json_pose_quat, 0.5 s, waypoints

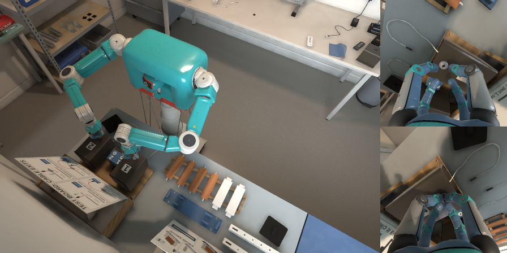R 465 -164 190, 0 0 -100, -18 98 0, 10, tips 0 -12 123, 12 0 123, 0 11 123, -12 0 123. L 466 90 218, -1 0 -100, 28 96 0, 30, tips 0 22 123, 22 0 123, 0 -22 123, -22 0 123. Base. Camera 773 596 1337, -46 -26 -85, -51 86 2
{"right": {"position": [0.465, -0.164, 0.190], "rotation": [0.002, -0.091, 0.996, -0.001], "gripper": 0.010, "thumb": [0.000, -0.012, 0.123], "index": [0.012, 0.000, 0.123], "middle": [0.000, 0.011, 0.123], "ring": [-0.012, 0.000, 0.123]}, "left": {"position": [0.466, 0.090, 0.218], "rotation": [0.004, -0.142, -0.990, -0.002], "gripper": 0.030, "thumb": [0.000, 0.022, 0.123], "index": [0.022, 0.000, 0.123], "middle": [0.000, -0.022, 0.123], "ring": [-0.022, 0.000, 0.123]}, "base": [0.000, 0.000, 0.000]}

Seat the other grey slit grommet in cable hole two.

{"right": {"position": [0.465, -0.164, 0.171], "gripper": 0.012, "index": [0.013, 0.000, 0.123], "middle": [0.000, 0.012, 0.123], "ring": [-0.013, 0.000, 0.123]}}
